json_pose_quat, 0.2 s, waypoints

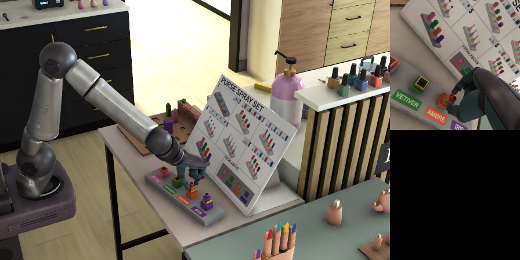R 487 -208 75, 4 -8 -100, 98 21 2, 10, tips 15 31 124, 15 66 126, 7 45 63, -10 42 57, -22 41 52. Base. Camera -84 -1344 1033, 39 76 -51, 89 -45 1
{"arm": {"position": [0.487, -0.208, 0.075], "rotation": [0.041, 0.629, 0.776, -0.020], "gripper": 0.010, "thumb": [0.015, 0.031, 0.124], "index": [0.015, 0.066, 0.126], "middle": [0.007, 0.045, 0.063], "ring": [-0.010, 0.042, 0.057], "little": [-0.022, 0.041, 0.052]}, "base": [0.000, 0.000, 0.000]}

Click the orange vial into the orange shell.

{"arm": {"position": [0.492, -0.193, 0.102], "gripper": 0.017, "thumb": [0.015, 0.025, 0.124], "index": [0.014, 0.069, 0.126], "middle": [0.007, 0.043, 0.070], "ring": [-0.010, 0.041, 0.060], "little": [-0.022, 0.040, 0.056]}}
